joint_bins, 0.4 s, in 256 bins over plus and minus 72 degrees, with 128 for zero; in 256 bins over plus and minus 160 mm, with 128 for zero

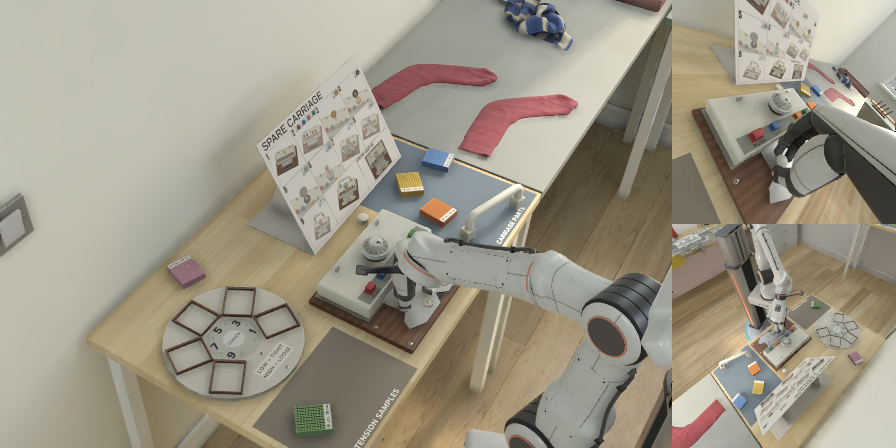R joints 40 -15 138 -54 42 63, 341 -329 45, 1 0 -100, 12 -99 0, 16, tips 23 49 175, 33 87 178, 8 86 177, -15 61 80, -31 59 72. Torso joints 331. Base. Camera 277 847 1391, 12 -71 -70, -98 -19 1

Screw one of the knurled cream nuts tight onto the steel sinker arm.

116 143 113 114 171 166 2 128 131 127 128 127 128 128 125 126 128 128 128 128 128 128 128 128 128 128
